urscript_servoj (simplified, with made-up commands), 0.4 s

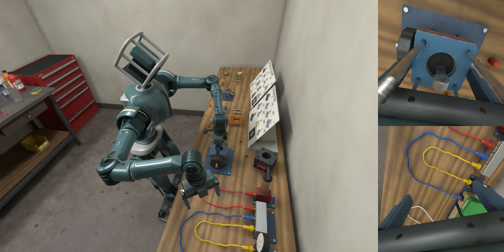R joints 124 75 -112 88 -84 95 -113, 453 -484 309, 12 -1 -99, 82 57 9, 110. L joints 91 8 -104 85 93 -76 76, 448 -23 122, -1 0 -100, 0 100 0, 100. Torso joints 429. Base. Camera 565 -862 992, -26 73 -63, 96 26 -9
right: servoj([2.1701, 1.3059, -1.9593, 1.5306, -1.4608, 1.6522, -1.9732])
right: rq_move(0)
left: servoj([1.5843, 0.1433, -1.8230, 1.4762, 1.6176, -1.3278, 1.3238])
left: rq_move(24)
set_torso([0.429])
set_base([0.000, 0.000, 0.0000])

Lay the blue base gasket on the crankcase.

right: servoj([2.1708, 1.3057, -1.9590, 1.5302, -1.4605, 1.6530, -1.9734])
left: servoj([1.5872, 0.1383, -1.8414, 1.4715, 1.6217, -1.3100, 1.3226])
left: rq_move(29)
